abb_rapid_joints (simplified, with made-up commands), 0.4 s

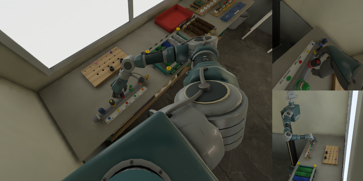R joints 49 56 -83 107 95 -50 -67, 373 -109 112, 1 0 -100, -22 98 0, 44, tips 15 17 124, 24 77 125, 7 76 126, -10 40 66, -21 39 59. Torso joints 905. Base. Head -34 66. Camera 102 -39 753, 33 -23 -91, -57 -82 0
MoveAbsJ [48.7,56.3,-82.5,106.7,94.5,-50.2,-66.7], v10, fine, tool0;
g_MoveTo 44.4;
Set_thumb [15.4,17.1,124.2];
Set_index [23.8,76.8,125.5];
Set_middle [6.5,76.3,125.7];
Set_ring [-9.8,40.2,65.9];
Set_little [-21.0,39.3,59.5];
Set_torso [904.9];
Set_base [0.0,0.0,0.0];
Set_head [-34.5,65.9];

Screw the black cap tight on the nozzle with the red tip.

MoveAbsJ [55.3,43.1,-84.9,94.9,100.0,-79.9,-104.3], v150, fine, tool0;
g_MoveTo 44.1;
Set_thumb [15.5,17.9,124.2];
Set_index [24.2,75.9,125.5];
Set_little [-21.1,39.3,59.3];
Set_base [0.0,-0.1,0.0];
